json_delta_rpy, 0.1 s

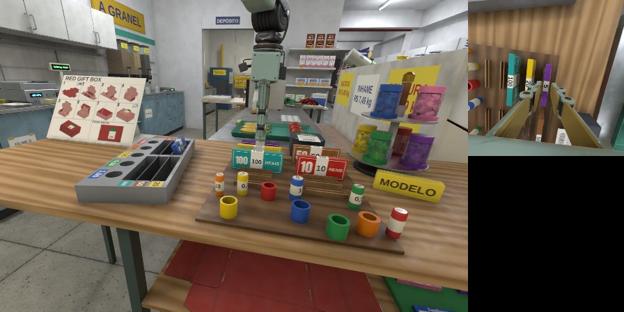R 897 -438 110, 0 0 -100, 100 0 0, 26. Camera 189 -479 275, 92 17 -34, 20 -98 4

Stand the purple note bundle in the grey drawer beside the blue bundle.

{"arm": {"position": {"x": 0.1, "y": 0.1, "z": -5.7}}}
